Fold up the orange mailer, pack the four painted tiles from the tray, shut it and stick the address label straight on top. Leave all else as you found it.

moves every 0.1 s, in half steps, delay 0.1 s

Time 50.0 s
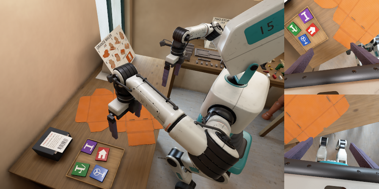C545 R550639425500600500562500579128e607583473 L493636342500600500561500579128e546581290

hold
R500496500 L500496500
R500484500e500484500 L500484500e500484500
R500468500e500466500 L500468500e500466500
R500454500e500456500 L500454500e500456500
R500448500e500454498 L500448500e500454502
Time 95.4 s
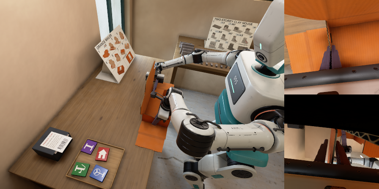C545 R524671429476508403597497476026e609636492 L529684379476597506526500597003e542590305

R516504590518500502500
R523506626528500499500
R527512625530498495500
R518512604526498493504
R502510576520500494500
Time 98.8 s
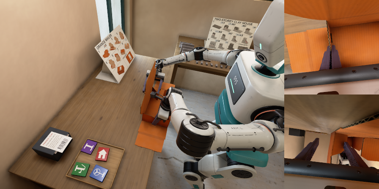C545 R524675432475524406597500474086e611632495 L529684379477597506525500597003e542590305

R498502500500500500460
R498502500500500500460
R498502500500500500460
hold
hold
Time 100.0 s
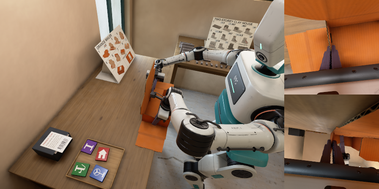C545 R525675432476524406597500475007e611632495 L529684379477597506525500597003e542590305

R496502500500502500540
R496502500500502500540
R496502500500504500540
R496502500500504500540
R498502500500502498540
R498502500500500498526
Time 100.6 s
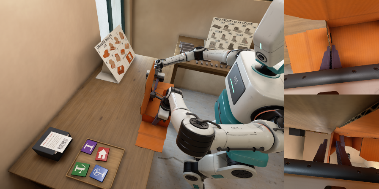C545 R524675432475524406597500474047e611632495 L529684379477597506525500597003e542590305

R498502500500500500500
hold
hold
hold
R509496524514498502500
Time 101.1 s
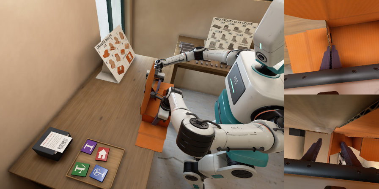C545 R524675432475524406597500474067e611632495 L529684379477597506525500597003e542590305

R526484567538494507500
R548476593554486519460
R574476590559474535460
R588480582553464541460
R590484576541460535500
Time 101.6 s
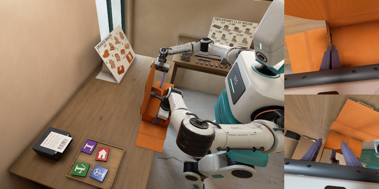C545 R535670449478553418597523489067e623618505 L529684379477597506525500597003e542590305

R590496572533458529500
R588510570531456527460
R584526566531456527473
R577550560531458527500
R563574541531458527500
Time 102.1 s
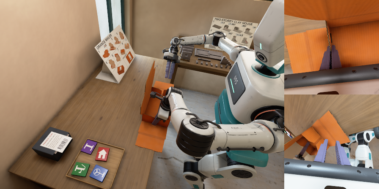C545 R560671469487574434580548537027e643610511 L529684379477597506525500597003e542590305

R540594513531458527500
R520590492527464523500
R504564482518476518500e496502500
R496536484512486510500
R496512492
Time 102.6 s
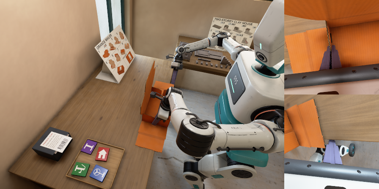C545 R570692472488586450549549572000e650610511 L529684379477597506525500597003e542590305

hold
hold
hold
hold
R494472492
R490440482498500500500
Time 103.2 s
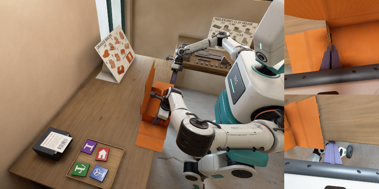C545 R570693471488587452546548574000e649610511 L529684379477597506525500597003e542590305

R485420474494500502500
R477410461488500504510
R469412447482500504500
R465420439478500504526
R463436435474500505500
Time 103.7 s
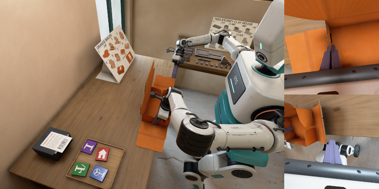C545 R565670462484581444545556569001e649607511 L529684379477597506525500597003e542590306

R462454433472500507536
R460460419472500507500
R462462405476500507524e462506497
R468484409496496506500e452498495
R476512423518492504500
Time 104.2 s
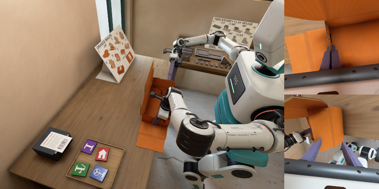C545 R554658437481567429540572557070e637609510 L529684379477597506525500597003e542590305

R483530440534486503500
R487536460540482507500
R492544478534480509500
R496554488530480509490
R500558498538492507500
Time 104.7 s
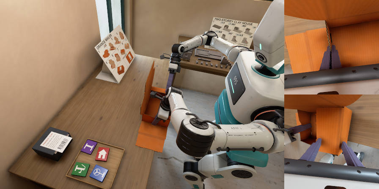C545 R551668427486586451524551583071e620608506 L529684379477597506525500597003e542590305

R502554504548504507469
R502544512554508511500
R502536518556506511467
R498522510550502507500
R496512506542502503500
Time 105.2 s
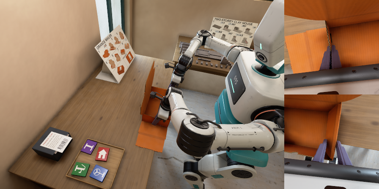C545 R552677431477597500525506597031e603604497 L529684379477597506525500597003e542590305

R496522506526502501500
R498534506510500500490
R500526506
R502520510500500496490
R502516514504502496490
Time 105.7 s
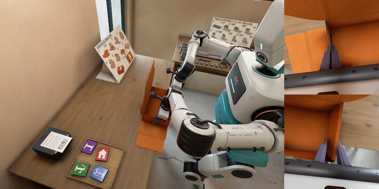C545 R552679431474596509525498597026e599604493 L529684379477597506525500597003e542590306

R504512518506502496490
R504512516506502496490
R502514516508502496490
R502524514510502496490
R502538512510500496490
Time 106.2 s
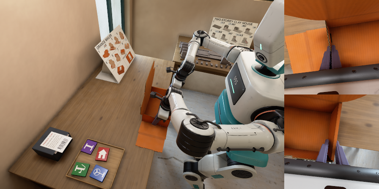C545 R552679432474596508525499597020e600604495 L529684379477597506525500597003e542590305

R502550512508500494490
R502558510e486516488
R502546508508502494492
R502524502506502496493
R502522502508502496495
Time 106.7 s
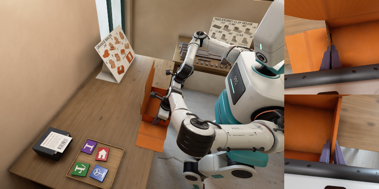C545 R552684433474596508525499597011e600605495 L529684379476597506525500597003e542590305

R502522502508502496490
hold
hold
R500514502 L498516498
R500506500 L496508498500500500529
L496506498
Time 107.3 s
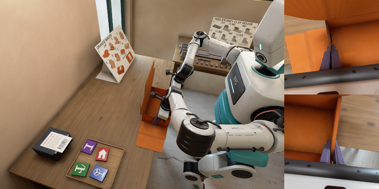C545 R552684433474596508525499597009e601605495 L529684379477597506525500597003e542590305

R500504502
hold
hold
hold
L500500504
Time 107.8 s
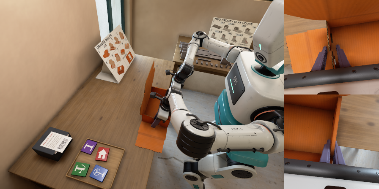C545 R552684433475596508525498597009e600605494 L528684378476597506525500597031e542590305

L504462500e506472496
L508420494
L512406488
L510414480
L499436454
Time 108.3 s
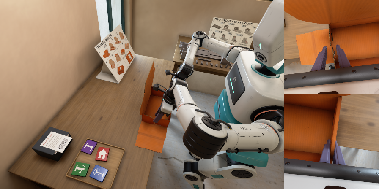C545 R552684433474596508525498597009e600605494 L530667376476597506525500597032e545582301

L490458426500500498468
R502506504 L492478408508496490500e544508391
L498494402518492482500e557530377
L500510402522490480500e567548378
L502526402520490480500e574556392
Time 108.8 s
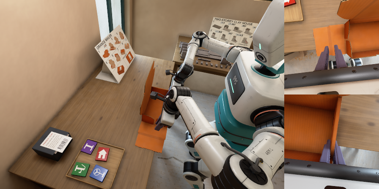C545 R552684433474596508525498597009e600605494 L529659354484598515521489597009e556581275

L502542410520492480500e572558412
L502558422522492480500e568554430
L505576440522490480500
L507588458520490480500
L510594482520490480500
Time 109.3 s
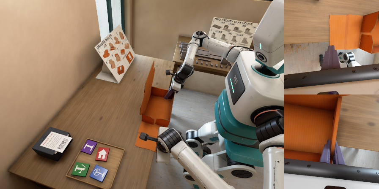C545 R552684433474596508525498597009e600605494 L530674333502594535508465594000e575597253

L512594504520490480500
L508572516516494486500
L504544516510496492500
L502518510504498496500
L500504504
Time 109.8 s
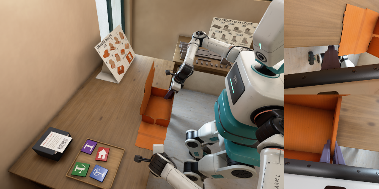C545 R552684433474596508525498597009e600605494 L533693334513587548496452588000e573604254

hold
hold
hold
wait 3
L500470506
Re486502488 L502438516502500500500e508480496
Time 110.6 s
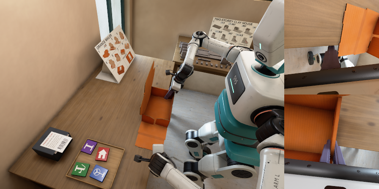C545 R552684433474596508525498597009e600605494 L533693335513587548496452588000e573604254

L501420528506500498500
L501410542512500496510
L501410558518500496500
L504420566522500494526
L506438572526500493500
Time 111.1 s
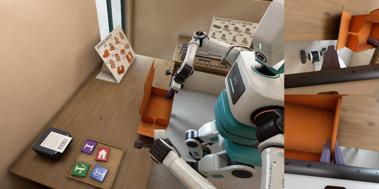C545 R552684433475596508526498597009e600605494 L533670345514581556495444583001e574599253

L506454576528500493536
L508458590528500491500e471498523
L512460600524500493524e463494531
L516484594504504504500e453486543
L518512580486508512500e445472557
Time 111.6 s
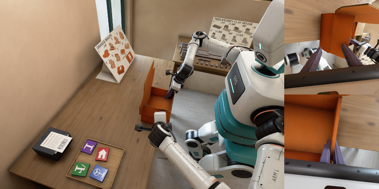C545 R552684433474596508526499597009e600605494 L536657369519567572492428569070e567599259

L517528560474514521500
L511534538469518525500
L508544522473520525500
L504554510479520524490
L502556500471508527500
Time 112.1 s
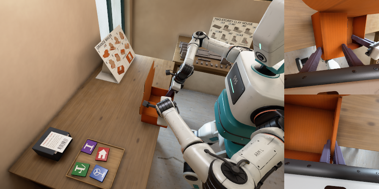C545 R552684433474596508526499597009e600605494 L539666382513585552517447583071e553589276

L500554494461496531469
L498544488457492535500e480428604
L494536480455494535463
L494518486459496531500
L494508494467498525500
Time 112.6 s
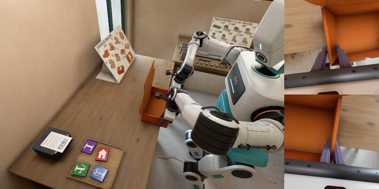C545 R552684433474596509526498597009e600605494 L539677378483597515525489596031e548574300

L494518494478500514500
L496532494490500506488
L498524492
L498516488498498498490
L496512484494498498490
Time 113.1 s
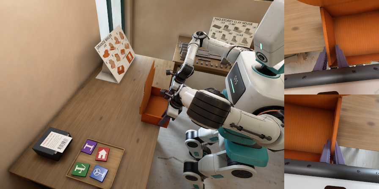C545 R552684433474596508526499597009e600606494 L538679378473596504526503597024e547571314

L496508482494498500490
L496508482492498500490
L496510486490498500490
L498522490490498500491
L498534492492500500492
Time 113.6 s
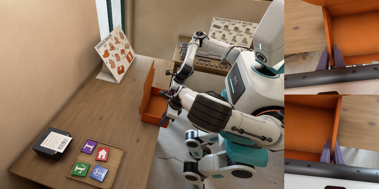C545 R552684433474596508526499597009e600606494 L537679376474596505525502597014e547571312

L500544494494500500493
L500542496494498500489
L502536496e488528520
Le491522524
hold
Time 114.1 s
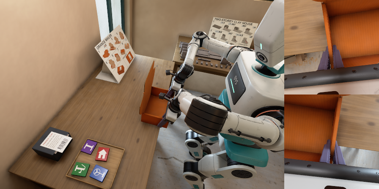C545 R552684433474596508526499597009e600606494 L537683376473596506526501597010e546575312

hold
L504514496
R498504506 L500506496
R484504510 L486502500
R466504515 L466502507
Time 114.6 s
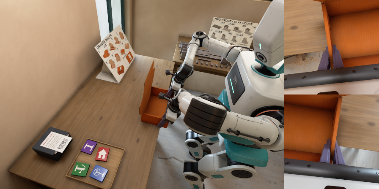C545 R551684433475596508525499597009e600606494 L536683376473596505526502597009e546575312

R448504519 L446502511
R437504523 L434502515
R431504526 L426502518
R431504526 L426502518492500502500
R435504523508502500500 L430500516
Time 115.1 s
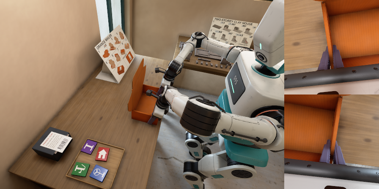C545 R536684438476597508526498597009e597605492 L521684381475597505526502596009e544579313

R442504521 L440500513
R458504515 L458500507
R474504513 L474502503
L486500500
hold
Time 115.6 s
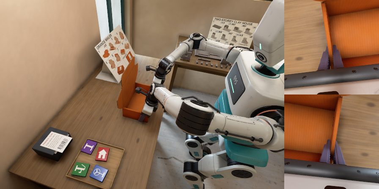C545 R524684441476597508526499597009e593606488 L509684384475597505527502596009e543583317

hold
hold
B504500502
B515500509
R498504504 L496502496 B530501517
B544501524
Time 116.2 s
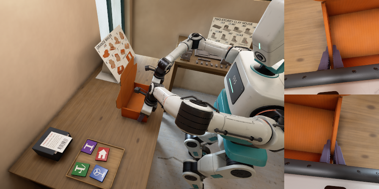C545 R519684440475597507524499597009e584606488 L504683383474596504525502597009e538583316

B552501528
B554501529
B550501527
B542501523
B529501516
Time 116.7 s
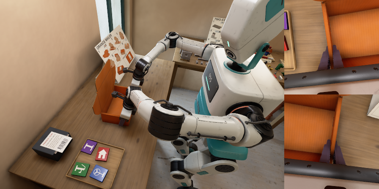C545 R488684433475597505515499599009e551606487 L479684375474596502516502599009e521583311

B513501507
hold
hold
hold
hold
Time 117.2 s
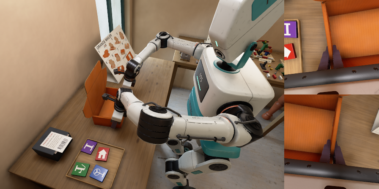C545 R478684430475597504512499599009e540606486 L471683371473596501512502599009e515583309

hold
R500500500500500500517 L500500500500500500517
hold
hold
hold
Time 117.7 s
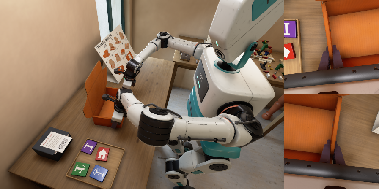C545 R478684430475597503512500599009e541606486 L471684371474596503513501599009e515583308

hold
hold
hold
hold
hold
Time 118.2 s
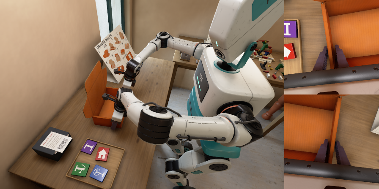C545 R478684430475597504512499599026e540606486 L471683371474596501512502599026e515583309

R496452498 L496454502
R492406498500500498500 L490408502500500498500
R484400502498500490500 L482404498500500488500
R474426509496502480500 L474430497501500478500
R470464519496502480500 L470466489501500478500
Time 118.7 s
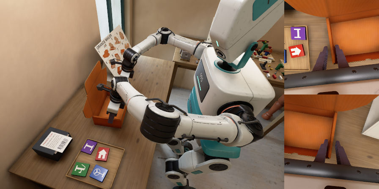C545 R476666430480598503512499599026e540599485 L468666371479598502512501599026e517578307

R479496524496500484500 L474496481500500484500
R488514516 L484514488498500492500
R496522506 L494522498
R498526502 L500526500
R500530502502500500500 L500532496
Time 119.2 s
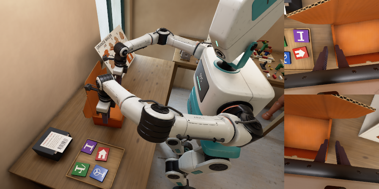C545 R472666434489599500512501599026e537599481 L463666369489599502513500599026e515582310

R500532502 L500532496
R500528504 L500528496
R500512504 L500512496
R502492504 L502492494
R518472504 L518472490e512472486
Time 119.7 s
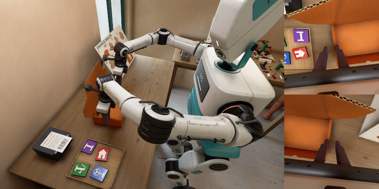C545 R472666434490599500512501599026e537599481 L463666369490599502513499599026e515582309

R534454505 L532456487e517460476
R528468505 L526468491
L508490496
R500502500
R500500498
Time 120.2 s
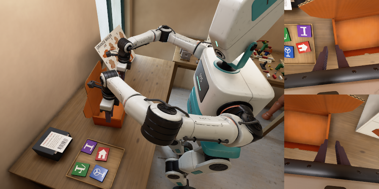C545 R477660435490599501512500599026e540596485 L468659366489599501513500599026e518576306

hold
hold
hold
R502500500
hold
hold
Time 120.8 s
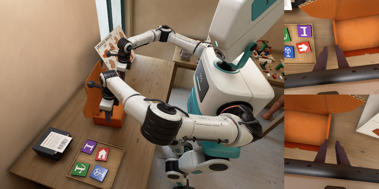C545 R477659435490599501512500599026e540596485 L468659367489599501513500599026e518576306

hold
R504484522498532498514 L497498472498466502540
R511466542496564496500 L495496444498434504540
R509460548496574496500 L493494434498424504540
R503462548496576496500 L492498432496422502540
R497464548496576496500 L490502432496422504540e510484490
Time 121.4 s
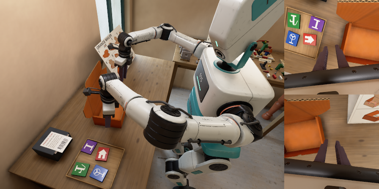C545 R479653442492600502549502587032e542593487 L467659357488599495473501596026e519574302

R493466550496574496500e508478506 L491508434496424504520e506492490
R489466548496574496500 L491514436496424504500e498514484
R483468548496574496500 L491522438496422504500e496520486
R479470548496574496500 L491532444496422504500e492532488
R477470547498572496500 L493540454496426504500e490536492
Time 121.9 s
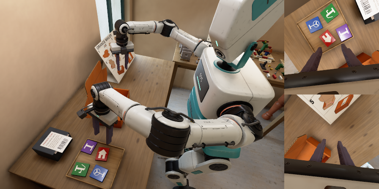C545 R476644456498600501595502532040e544588488 L464662338492598484414502552067e520575298

R481478534498556498500 L495536468496444504500
R486486520498536500500 L498526482498464502500
R494494512500516500500 L500512494500482502500
hold
hold
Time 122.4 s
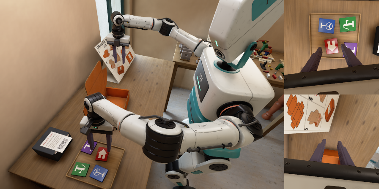C545 R472638464500600499599500487040e542586486 L463669331498598480400500508067e518581297

L500500500
R500500500500500500500 L500506500
L502538498
L504568498498500498500
L502566498e490548498
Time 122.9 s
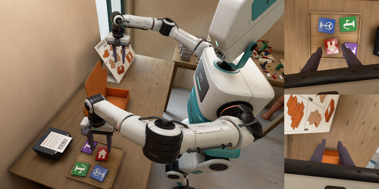C545 R472638464500600500599500488040e542586486 L464675330498598480400500508067e517585298

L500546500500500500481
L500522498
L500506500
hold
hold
